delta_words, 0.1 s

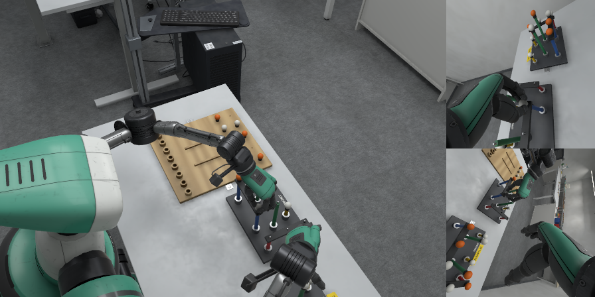R 202 882 395, 54 84 -4, -14 13 98, 96, tips 15 -12 123, 21 106 124, 4 106 125, -13 107 122, -28 104 102. L 107 1056 639, 1 100 0, -83 1 55, 8, tips 14 -34 124, 23 -55 125, 6 -60 125, -10 -41 57, -21 -40 52. Base. Camera 1211, 0 78 63, 100 -1 0

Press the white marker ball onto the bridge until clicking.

R right 2 down 1 away 1 tipaway 0 L left 1 down 18 away 2 tipleft 1 close 8t504477491i497510496m500513494r500500500l500499499 B500500500
